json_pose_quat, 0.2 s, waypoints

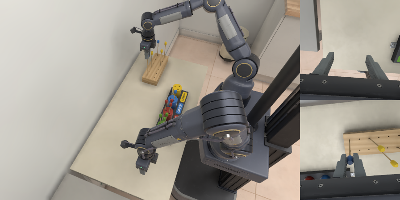R 574 -228 209, 0 0 -100, -1 -100 0, 14. L 360 343 147, 0 0 -100, 0 -100 0, 70. Base. Camera 252 635 1023, 19 -56 -80, -94 -35 2
{"right": {"position": [0.574, -0.228, 0.209], "rotation": [0.001, 1.000, -0.003, 0.001], "gripper": 0.014}, "left": {"position": [0.360, 0.343, 0.147], "rotation": [0.000, 1.000, 0.001, 0.000], "gripper": 0.070}, "base": [0.000, 0.000, 0.000]}

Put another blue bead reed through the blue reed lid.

{"right": {"position": [0.551, -0.209, 0.241], "rotation": [0.001, 1.000, 0.004, 0.000], "gripper": 0.010}, "left": {"rotation": [0.001, 1.000, 0.001, 0.000]}}
